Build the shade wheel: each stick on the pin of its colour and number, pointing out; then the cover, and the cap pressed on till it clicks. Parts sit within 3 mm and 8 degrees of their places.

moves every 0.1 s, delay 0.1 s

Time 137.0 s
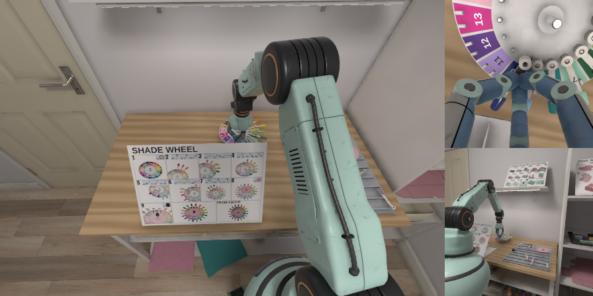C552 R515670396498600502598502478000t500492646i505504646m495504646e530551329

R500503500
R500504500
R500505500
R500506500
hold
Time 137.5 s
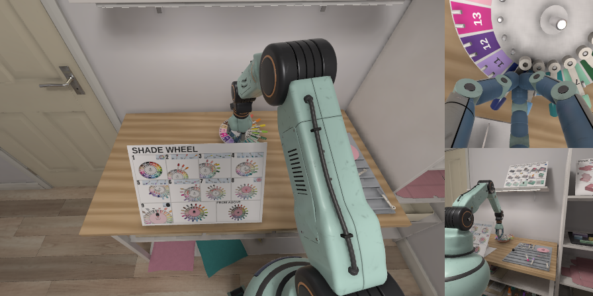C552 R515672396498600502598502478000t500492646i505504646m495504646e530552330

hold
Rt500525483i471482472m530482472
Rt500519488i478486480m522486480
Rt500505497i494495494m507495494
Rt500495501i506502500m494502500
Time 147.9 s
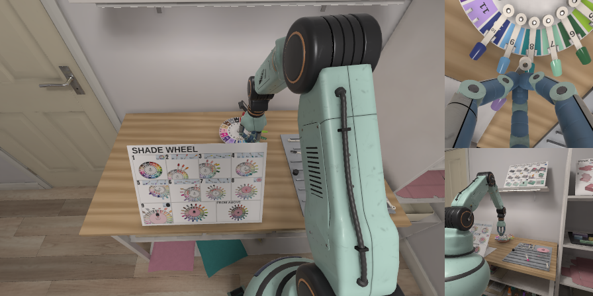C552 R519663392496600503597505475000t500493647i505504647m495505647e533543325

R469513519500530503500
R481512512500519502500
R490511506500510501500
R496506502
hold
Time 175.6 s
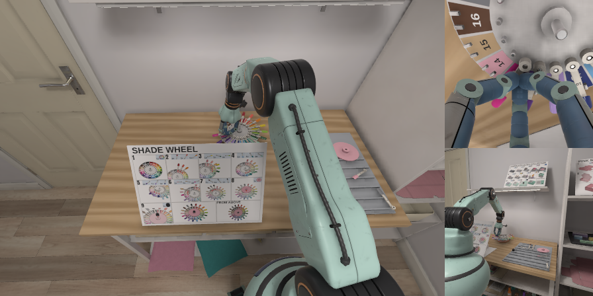C552 R502672407485599497529502404000t500493646i505504646m495504646e528564336

hold
Rt500525483i470481472m529482473
Rt500518488i477485480m522486481
Rt500505496i493495494m507495494
Rt500495500i506502500m495502500
Rt500493501i507503501m493503501
Ri506503501
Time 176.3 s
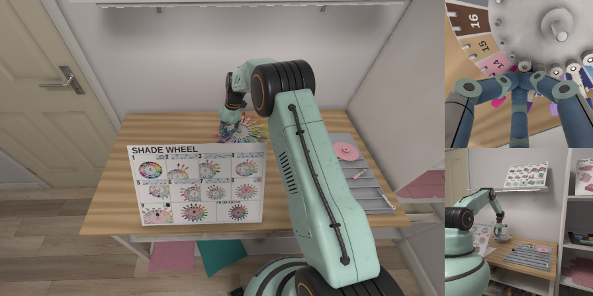C552 R502672407485599497529502404004t500489646i508505646m492505645e528564336

Rt500497501
Ri504502501
Ri504502501
Ri505502502
hold
R501500500i506502502
R501495500i506503503
R503489499i506503503
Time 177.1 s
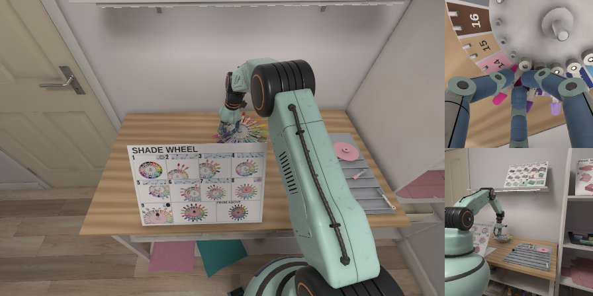C552 R502672407485599497529502404011t500486647i511506646m488507647e528563336

R514484495
R528483491500499500500t500498500i500500499m498501500
R541484487500497500500
R551487483500497500500i499499499
R555490481500497500500
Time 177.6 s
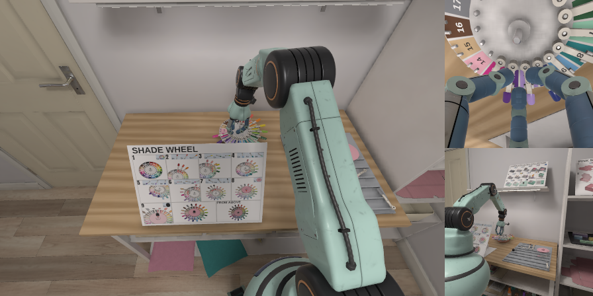C552 R519663401484599498532503405016t500484647i514508647m486508647e537551331

R556492482500497500500
R557494482499497499500
R557495481499496499500
R556497481500496499500
R557498481500497499500
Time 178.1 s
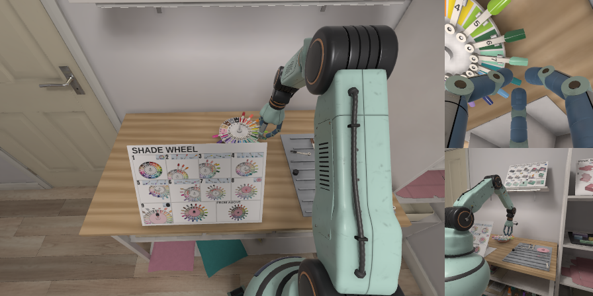C552 R548660392485599497537503407016t500484647i514508647m486508647e552543325

R557498482500497499500
R557499482500497499500
R557500481500497499500
R556501481499497499500
R556502482499497499500
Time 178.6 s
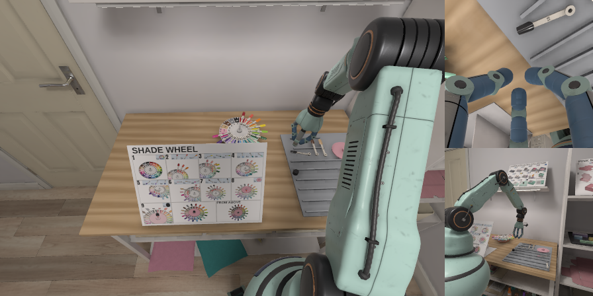C552 R579659382486599497542503409016t500484647i514508647m486508647e567541321

R557504482500497499500
R556506481500497500500
R557507481500497499500
R557508482500497499500
R555510483500497499500
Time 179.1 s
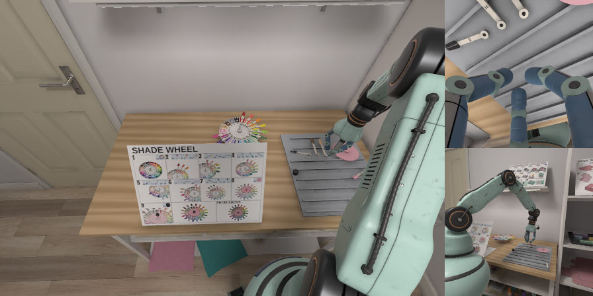C552 R611662371486599496548503412016t500484647i514508647m486508647e584545317

R554514482500497499500
R552516483501497499500
R545519486501497499500
R534521489
R519518493500499499500
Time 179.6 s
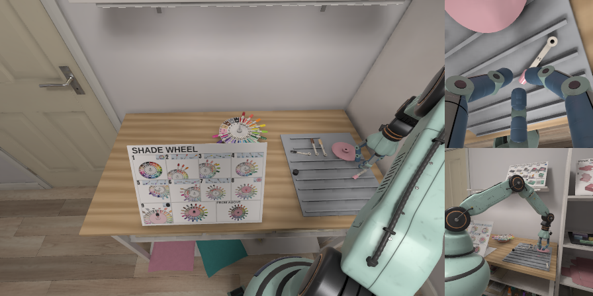C552 R639672362487599496552504415016t500484647i514508647m486508647e599556315

R509513497
R503507499
R500502500
hold
hold
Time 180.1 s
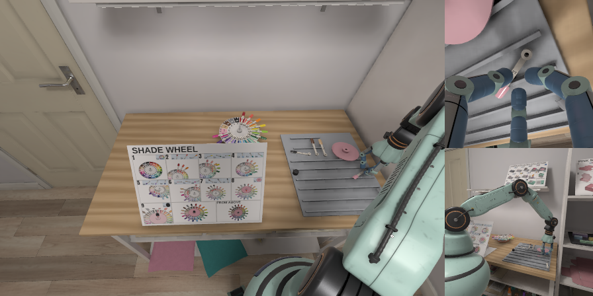C552 R642675361488599496553503415016t500484647i514508647m486508647e601559316

R500502501498500498500
R500505501495500496500
R499509502493500494500
R499511502492500494500
R499510501495500496500
